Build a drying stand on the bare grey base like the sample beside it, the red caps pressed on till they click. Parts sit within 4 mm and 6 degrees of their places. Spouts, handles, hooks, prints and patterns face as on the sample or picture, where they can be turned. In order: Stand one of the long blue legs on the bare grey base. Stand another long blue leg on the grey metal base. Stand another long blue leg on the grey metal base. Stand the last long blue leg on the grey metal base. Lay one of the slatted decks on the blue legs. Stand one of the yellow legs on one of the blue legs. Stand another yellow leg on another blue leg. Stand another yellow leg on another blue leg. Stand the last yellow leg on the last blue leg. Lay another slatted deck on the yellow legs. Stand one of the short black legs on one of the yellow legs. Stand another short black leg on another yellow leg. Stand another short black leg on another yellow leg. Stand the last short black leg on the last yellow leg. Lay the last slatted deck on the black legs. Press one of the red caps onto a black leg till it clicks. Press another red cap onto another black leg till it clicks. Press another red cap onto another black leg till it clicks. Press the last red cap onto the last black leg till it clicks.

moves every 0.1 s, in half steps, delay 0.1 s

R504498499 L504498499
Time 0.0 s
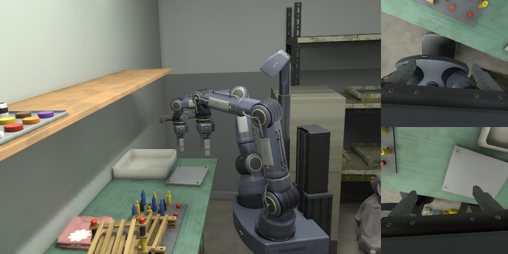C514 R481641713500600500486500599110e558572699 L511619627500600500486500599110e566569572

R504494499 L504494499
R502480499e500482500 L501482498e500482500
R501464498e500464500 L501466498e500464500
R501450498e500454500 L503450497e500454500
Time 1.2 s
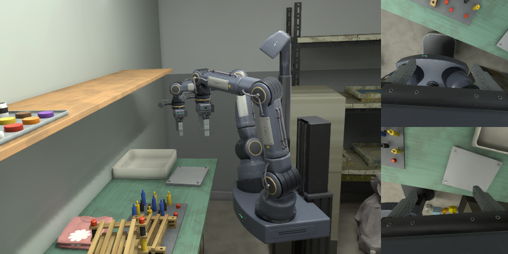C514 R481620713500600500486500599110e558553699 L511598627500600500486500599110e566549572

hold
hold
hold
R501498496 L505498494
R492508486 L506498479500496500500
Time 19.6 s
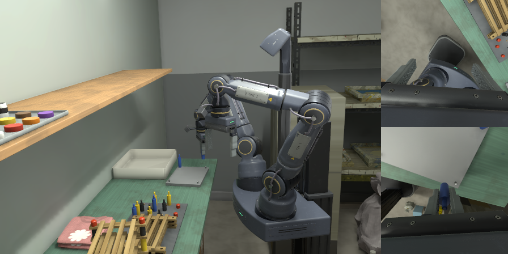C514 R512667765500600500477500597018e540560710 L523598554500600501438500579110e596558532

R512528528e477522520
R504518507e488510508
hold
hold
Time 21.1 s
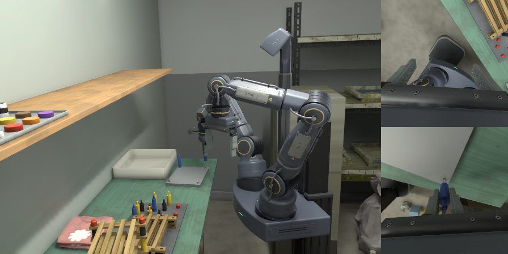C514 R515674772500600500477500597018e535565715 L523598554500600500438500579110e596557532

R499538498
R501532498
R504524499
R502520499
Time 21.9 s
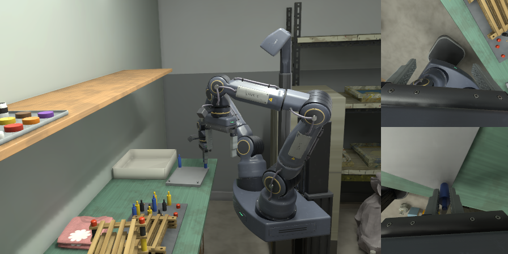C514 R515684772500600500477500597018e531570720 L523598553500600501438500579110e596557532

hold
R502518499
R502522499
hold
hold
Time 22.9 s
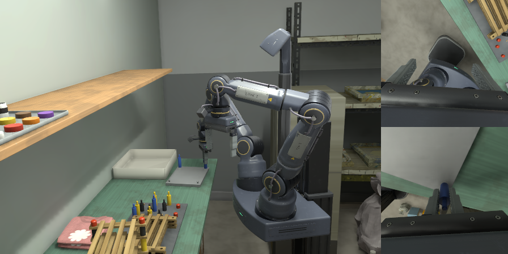C514 R515685772500600500477500597023e531570720 L523598554500600500438500579110e596558532

R502494499
R502478499
R502454499
R500426494
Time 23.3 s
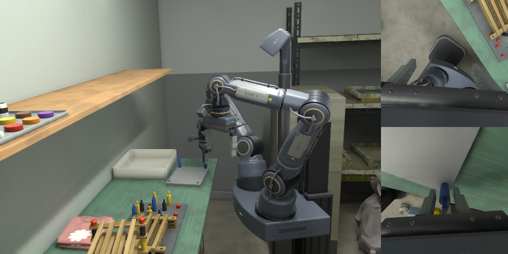C514 R515683772500600500477500597033e532570719 L523598554500600500438500579110e596557532

R495408485
R482412460
R467436431500498500500
R458470410
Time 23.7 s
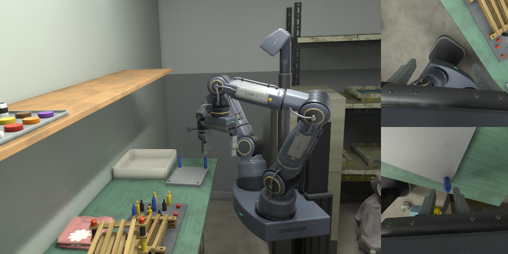C514 R513667769500600500477500597033e539561711 L523598554500600500438500579110e596557532

R450492398500496500500
R450502396
R449504392498496501500
R450504396
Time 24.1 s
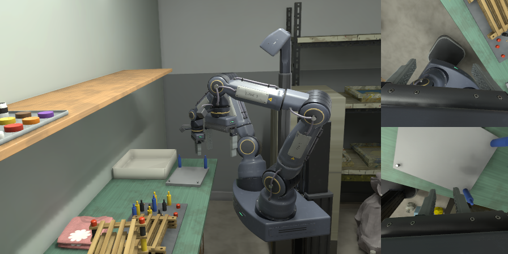C514 R503663749500600501474499597033e545555704 L523598554500600500438500579110e596557532

R450504396
R450504398500498500500
R450504398500496500500
R450504398
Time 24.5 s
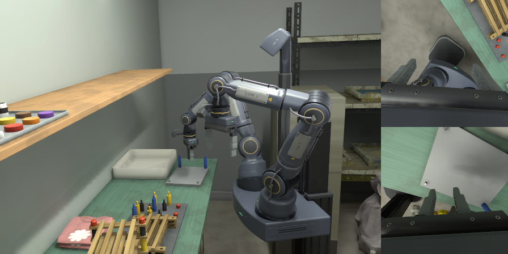C514 R492664727500600501473499596033e545554700 L523598554500600500438500579110e596557532

R450504396498498501500e467502472
R449504394498496501500
R450504396
R450504398500498500500
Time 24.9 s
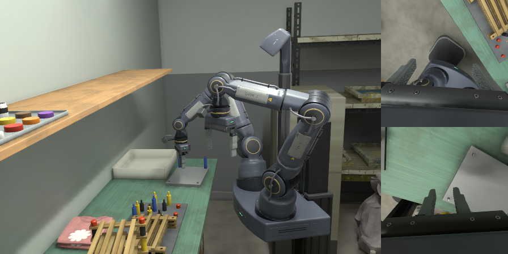C514 R482665705500600500470500596033e539554695 L523598554500600500438500579110e596558532

R450504396500498500500
R450504398498496501500
R450502396
R450502396
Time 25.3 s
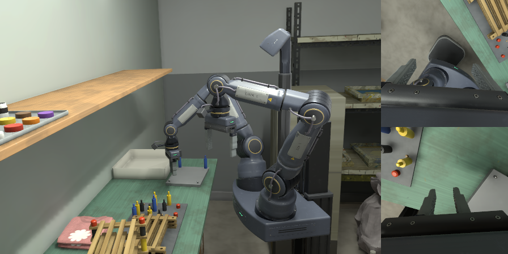C514 R471666684500600500469500595033e529556687 L523598553500600500438500579110e596557532

R450504396501496502500
R450504396
R451504400
R452504404498498501500
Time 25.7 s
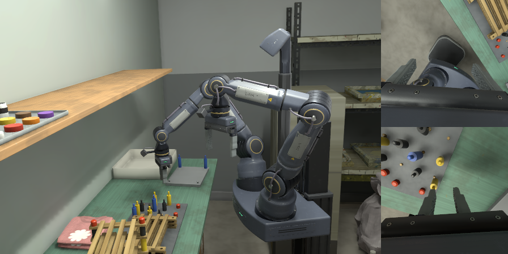C514 R460667662500600501467499594033e520560675 L523598553500600500438500579110e596558532

R458506415498496501500
R471516440
R487524471
R498518492
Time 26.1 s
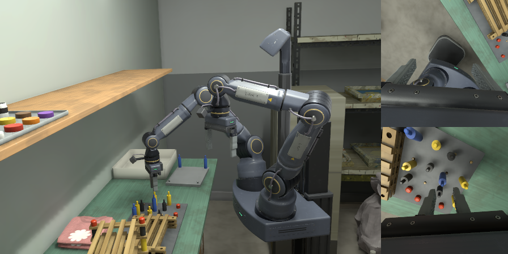C514 R451669644500600500465500594033e512566665 L523598553500600501438500579110e596558532

hold
R502500501500500500500
hold
R501502502
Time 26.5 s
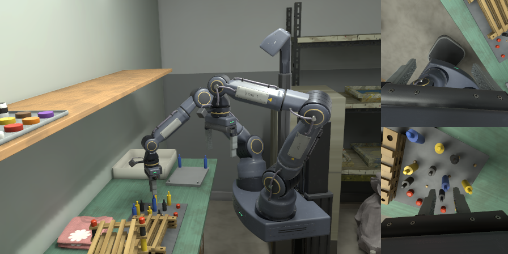C514 R451672643500600500465500594033e511567664 L523598553500600501438500579110e596558532

R501516504
R502534506
R501552504
R501560502
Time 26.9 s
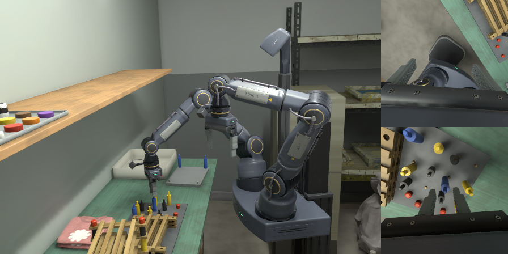C514 R451675643500600500465500594033e509569664 L523598553500600501438500579110e596558532

R501552502
R501536502
R502520501
hold
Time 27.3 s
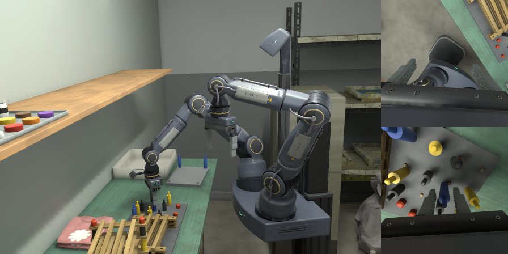C514 R450686643500600500465500594033e504574662 L523598553500600501438500579110e596558532

hold
R502498501500500500467
hold
hold
R500498500
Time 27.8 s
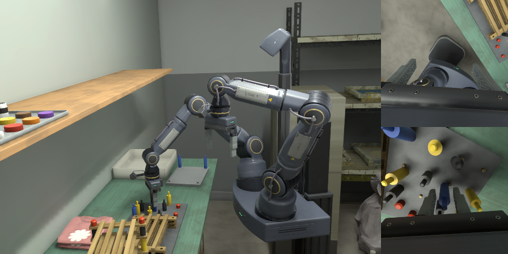C514 R450687643500600500465500594033e504574662 L523598553500600501438500579110e596558532

hold
hold
R502494501
R502478501
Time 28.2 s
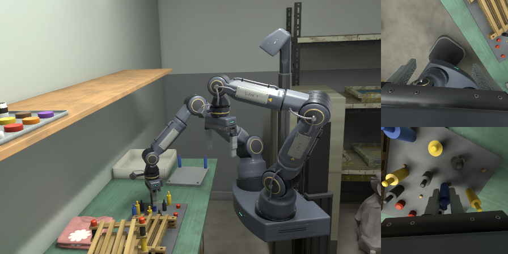C514 R450687643500600500465500594018e504574662 L523598553500600501438500579110e596558532

R502456501
R502428508
R503412518e541460517
R508418548
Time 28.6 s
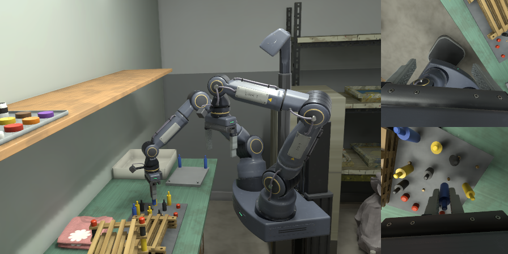C514 R450676644500600500465500594018e507570664 L523598553500600501438500579110e596558532

R515440579
R519470603
R518490609500502500500
R518500616
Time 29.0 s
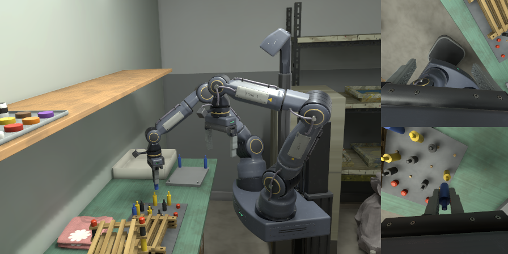C514 R453666661500600500465500594018e516563673 L523598553500600501438500579110e596558532

R521500617
R520500613
R520500613
R520500615
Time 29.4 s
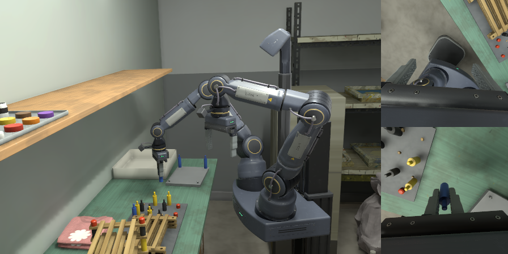C514 R457666684500600500466500594018e519561684 L523598553500600501438500579110e596558532

R520500613
R520498613
R520500613502502499500
R519504603
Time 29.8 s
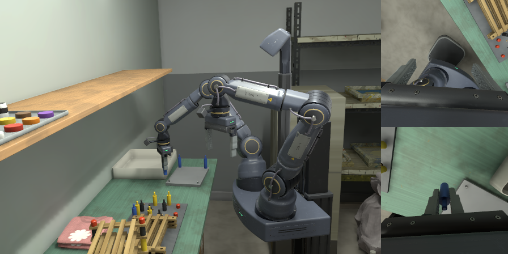C514 R461666708500600500466500594018e522562693 L523598554500600501438500579110e596558532

R515510590
R512520561
R507528529
R502520508
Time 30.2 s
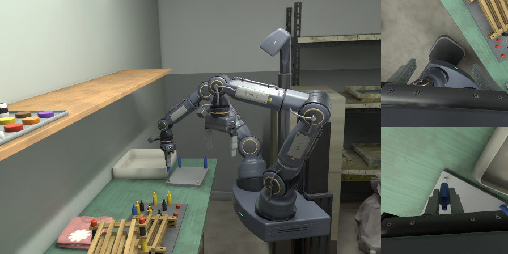C514 R463670724500600500466500594018e522564700 L523598554500600500438500579110e596558532

hold
hold
hold
R502516499
R502534499
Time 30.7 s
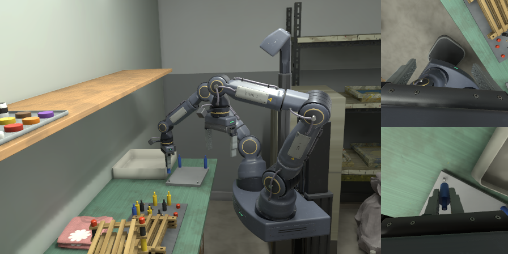C514 R463672725500600500466500594018e520565700 L523598554500600500438500579110e596558532

R502542499
R502538499
R502530499
R502522499
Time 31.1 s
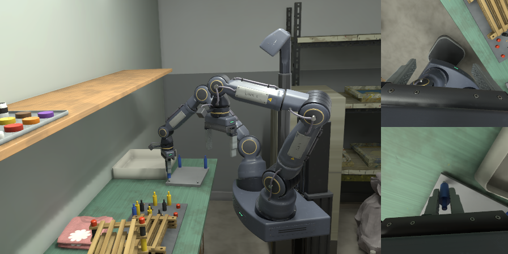C514 R463680725501600500467500594018e517569701 L523598554500600500438500579110e596558532

R502518499
R502520499
R502524499
R502526501
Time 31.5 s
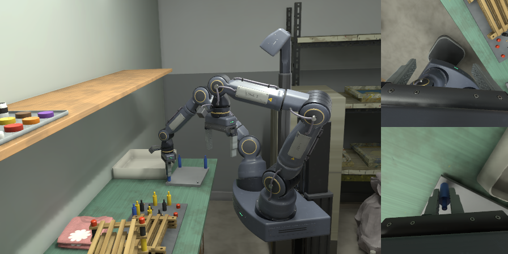C514 R463684725500600500466500594018e515571702 L523598553500600501438500579110e596558532

R502520501
hold
hold
R502510501
R502502501500500500515
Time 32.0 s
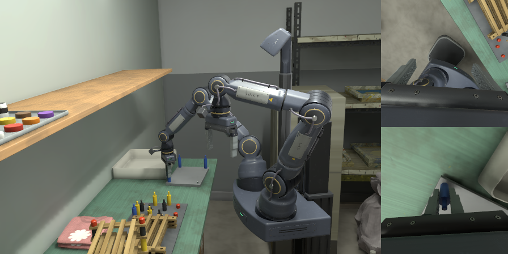C514 R463685725500600500466500594018e514571702 L523598553500600501438499579110e596557532

R502500501
hold
hold
hold
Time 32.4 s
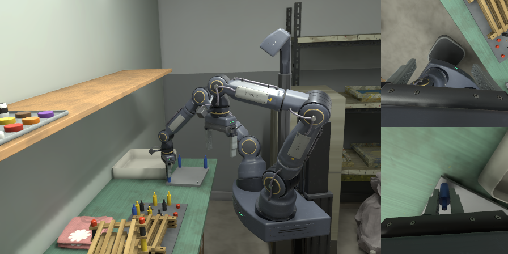C514 R463685725500600500466500594019e514571702 L523598554500600501438500579110e596558532

hold
R502492499
R502476499
R501456498
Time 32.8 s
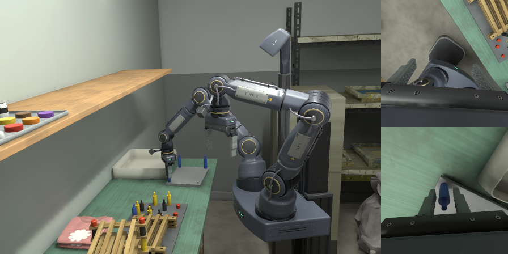C514 R463685725500600500466500594033e514571702 L523598554500600500438500579110e596558532

R501428496e531468484
R498408486e538462480
R489416457e532466474
R480438427500502500500
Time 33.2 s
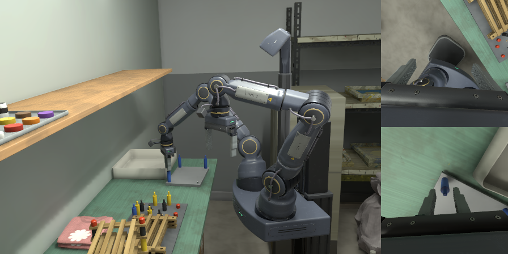C514 R463671724500600500466500594033e520565700 L523598554500600500438500579110e596558532

R471470404
R468492393
R467504391500502500500
R466506389
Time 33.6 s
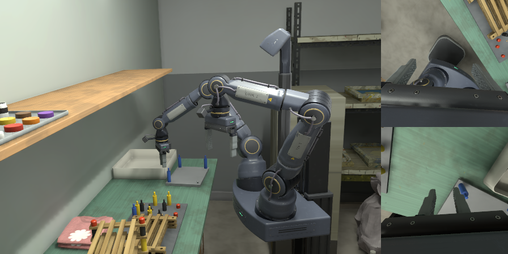C514 R457663706500600501467500594033e521562692 L523598554500600500438500579110e596557532

R467506391498502501500
R466506389
R466504389
R466504389500502500500
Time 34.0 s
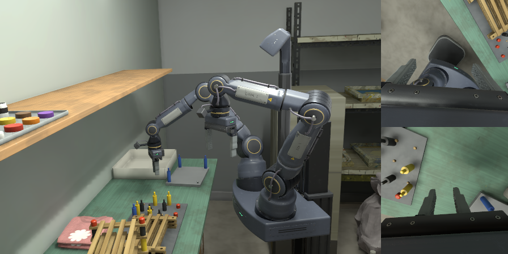C514 R450665683500600500469500595033e516564683 L523598554500600500438500579110e596558532

R466506389
R468506393
R467506391498502501500
R466504389
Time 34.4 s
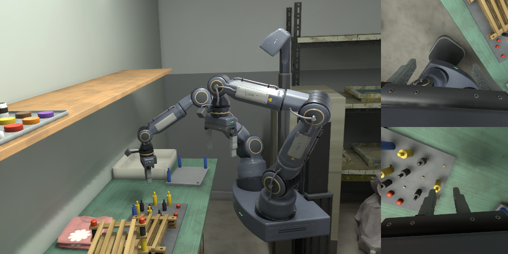C514 R442666660501600500470500595033e509568671 L523598553500600500438500579110e596558532

R466504389
R467504391501502502500
R469506399
R472510408
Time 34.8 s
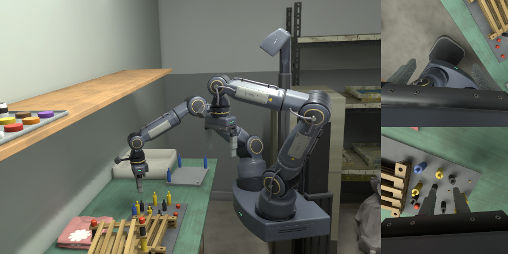C514 R435667636500600500471500596033e503576658 L523598553500600500438500579110e596558532

R480518439
R491524469
R498516492
hold
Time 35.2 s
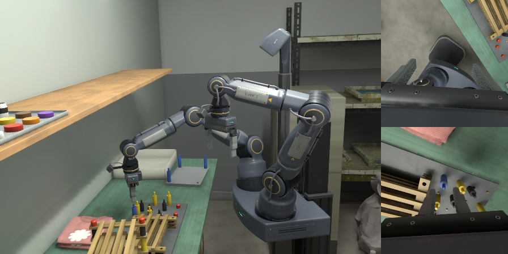C514 R430671622500600501472500596033e499584650 L523598553500600501438500579110e596558532

R501500504
hold
R502502501
R502514501
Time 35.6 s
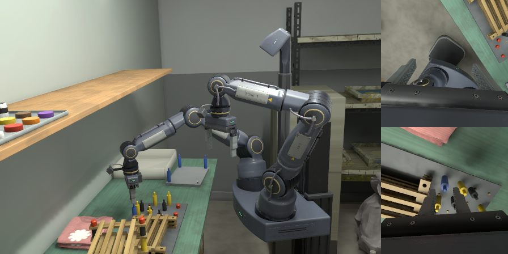C514 R430672622500600500471500596033e498585649 L523598553500600501438500579110e596558532

R503534503
R501552504
R501560504
R502552501
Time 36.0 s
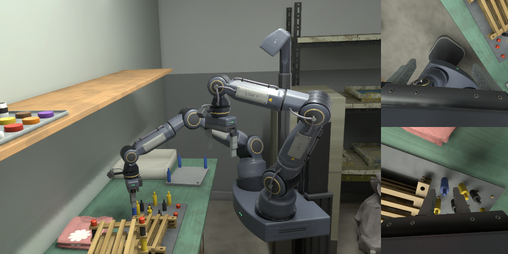C514 R430678622500600500471500596033e497587649 L523598553500600501438500579110e596558532

R502538501
R502520501
hold
hold
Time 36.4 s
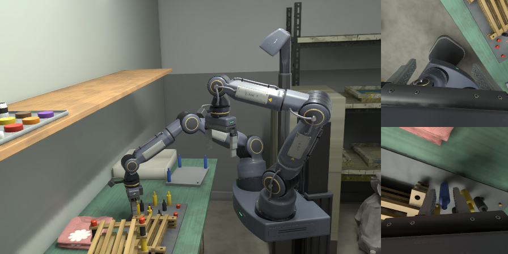C514 R430687622500600500471500596033e495591648 L523598553500600501438500579110e596558532

R501498502500500500467
hold
hold
hold
hold
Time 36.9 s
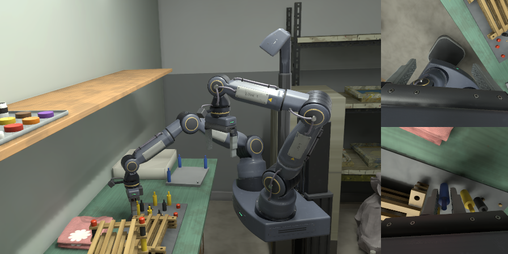C514 R430687622500600500471500596019e495591648 L523598553500600501438500579110e596558532

hold
R502494501
R502476501
R502454501
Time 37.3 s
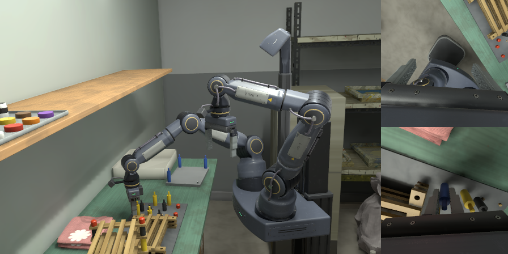C514 R430687622500600500471500596018e495591648 L523598553500600501438500579110e596558532

R506426507e520466502
R510408514500502500500
R524418530500512500500
R537442545499524498500
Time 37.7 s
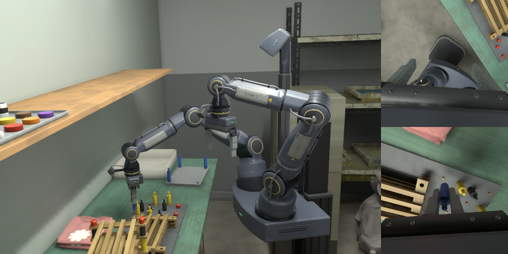C514 R432671624500600500473500596018e499584649 L523598553500600501438500579110e596558532

R551470564499534498500
R558488574500538500500
R565496583500540500500
R565498585500540500500
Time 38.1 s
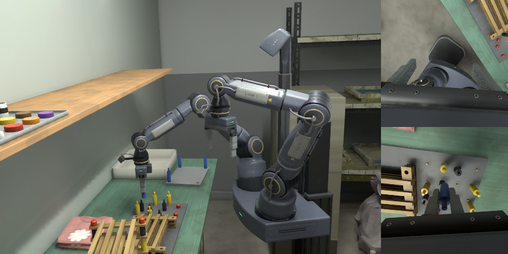C514 R442666637500600500497500600018e507572656 L523598553500600501438500579110e596558532

R566500587500540500500
R565500585500540500500
R565500583499540498500
R565500583501540498500
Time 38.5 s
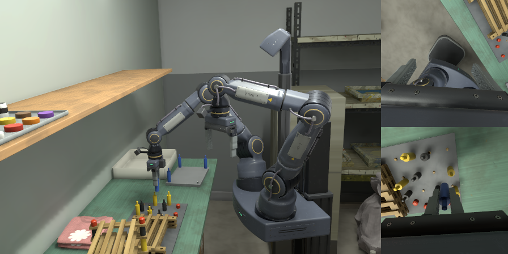C514 R455666655499600500526501597018e517562665 L523598553500600501438500579110e596558532

R567500584502540499500
R567498582500540500500
R567498584500540500500
R565500585500540500500
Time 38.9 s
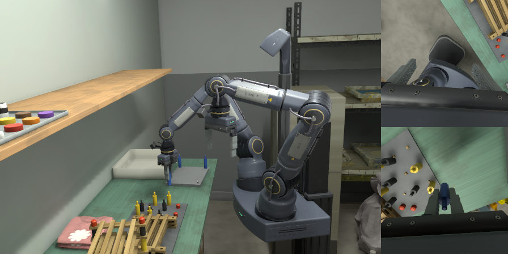C514 R469666672500600499553501585018e526556674 L523598553500600501438500579110e596558532

R565500583502540499500
R565500583501540498500
R565500583500540500500
R565500585500538500500
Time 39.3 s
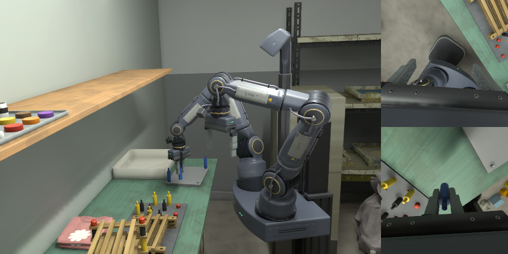C514 R482667690500600500575500566018e536552682 L523598553500600501438500579110e596558532

R567498584500538500500
R564500581502540499500e540494528
R563504577502540499500e532496524
R557508571502536499500
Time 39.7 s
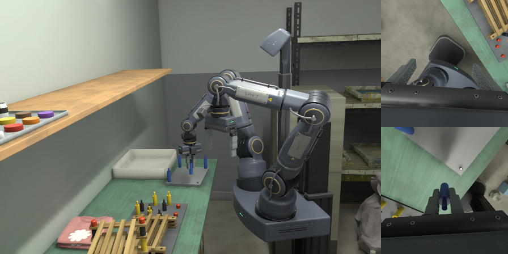C514 R495667707500600500591500542018e545551690 L523598554500600501438500579110e596558532

R540520551500524500500
R521528527
R507522510500502500500
hold
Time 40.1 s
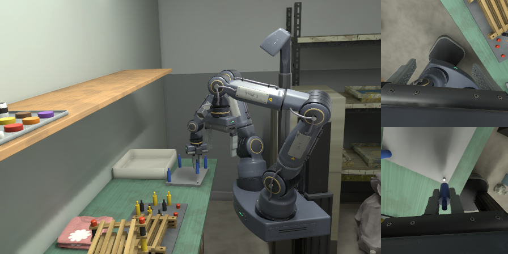C514 R502671716500600500596500529018e546551692 L523598554500600500438500579110e596557532

R502500499500500500500
hold
R499502498
R499520498
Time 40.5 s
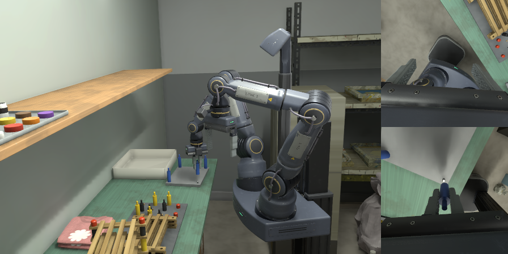C514 R503672716500600500596500529018e544551692 L523598554500600500438500579110e596557532

R499540498
R502546499
R502540499
R502532499
